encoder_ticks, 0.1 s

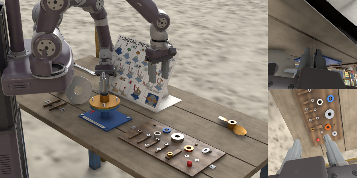R joints 1 15 34 86 0 45 -120, 464 -194 311, 1 1 -100, 88 48 1, 52. L joints 45 68 33 65 25 51 1, 307 333 36, -15 -61 -78, 93 -35 9, 12. Torso joints 856. Base. Camera 112 -1628 945, 16 89 -42, 98 -18 0
2060,2218,2440,3022,2054,2555,683,52,2558,2822,2422,2791,2327,2626,2055,12,856,0,0,2048

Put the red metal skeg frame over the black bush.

2060,2218,2440,3022,2054,2555,683,52,2558,2822,2422,2791,2327,2626,2055,0,856,0,0,2048
